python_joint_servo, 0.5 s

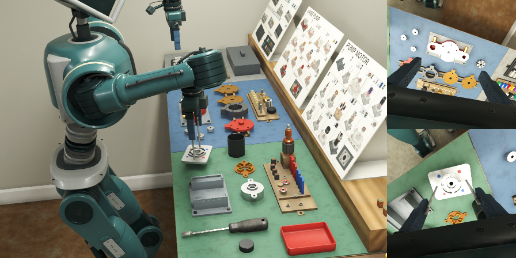R joints 107 23 -109 122 97 -72 117, 325 -47 131, 0 0 -100, 37 93 0, 87. L joints 0 116 18 120 -59 91 -146, 327 350 303, 0 0 -100, 0 100 0, 110. Torso joints 428. Base. Camera 153 -1460 845, 10 89 -45, 98 -15 -8
right.servo_j([1.860, 0.404, -1.900, 2.134, 1.688, -1.252, 2.044])
right.gripper.move(0.087)
left.servo_j([-0.002, 2.031, 0.310, 2.092, -1.024, 1.585, -2.543])
left.gripper.move(0.110)
torso.move(0.428)
base.move(0.000, 0.000, 0.000)

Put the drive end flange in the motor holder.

right.servo_j([1.955, 0.800, -1.914, 2.302, 1.729, -1.347, 1.672])
right.gripper.move(0.082)
left.servo_j([-0.001, 2.030, 0.309, 2.092, -1.025, 1.585, -2.543])
